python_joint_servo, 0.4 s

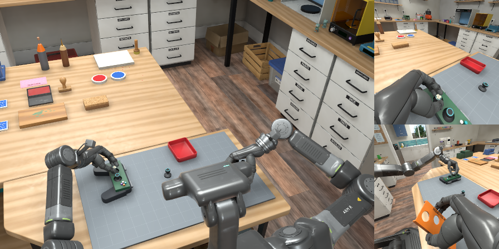R joints 65 83 -41 109 137 -78 -3, 354 -270 1000, -47 47 -74, 71 70 0, 53, tips 16 13 124, 24 81 126, 7 81 126, -10 43 55, -22 42 51. L joints 77 13 -33 53 76 -75 9, 669 35 926, -28 -58 -77, -90 44 0, 11, tips 15 -33 124, 24 -56 126, 7 -62 125, -10 -40 66, -21 -39 59. Torso joints 197. Base. Camera -254 264 1841, 69 -39 -61, -47 -88 3
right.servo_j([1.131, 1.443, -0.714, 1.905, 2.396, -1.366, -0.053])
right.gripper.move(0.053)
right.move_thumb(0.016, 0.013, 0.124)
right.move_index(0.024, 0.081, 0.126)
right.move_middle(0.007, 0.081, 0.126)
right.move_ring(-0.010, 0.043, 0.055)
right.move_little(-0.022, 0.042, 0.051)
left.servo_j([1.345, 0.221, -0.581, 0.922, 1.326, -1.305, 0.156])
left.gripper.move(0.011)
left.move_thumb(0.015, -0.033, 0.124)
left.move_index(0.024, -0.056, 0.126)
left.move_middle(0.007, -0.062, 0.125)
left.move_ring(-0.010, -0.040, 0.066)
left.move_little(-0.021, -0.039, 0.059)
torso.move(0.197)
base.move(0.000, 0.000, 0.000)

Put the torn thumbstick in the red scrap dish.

right.gripper.move(0.038)
right.move_thumb(0.017, 0.027, 0.123)
right.move_index(0.023, 0.075, 0.125)
right.move_middle(0.007, 0.074, 0.125)
right.move_little(-0.021, 0.042, 0.051)
left.servo_j([1.381, 0.218, -0.576, 0.919, 1.326, -1.332, 0.180])
left.gripper.move(0.000)
left.move_thumb(0.016, -0.045, 0.121)
left.move_index(0.023, -0.052, 0.124)
left.move_middle(0.006, -0.055, 0.123)
left.move_ring(-0.010, -0.040, 0.060)
left.move_little(-0.020, -0.039, 0.055)
